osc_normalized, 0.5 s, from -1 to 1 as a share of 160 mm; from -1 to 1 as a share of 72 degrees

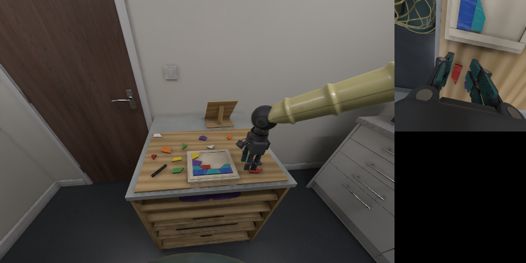R 543 -228 75, 1 1 -100, 100 -1 1, 38. Base. Camera 138 -1 531, 82 1 -58, 1 -100 0

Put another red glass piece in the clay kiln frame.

[-0.005, -0.224, -0.062, -0.002, 0.000, -0.017, 0.33, 0.000, 0.000, 0.000]
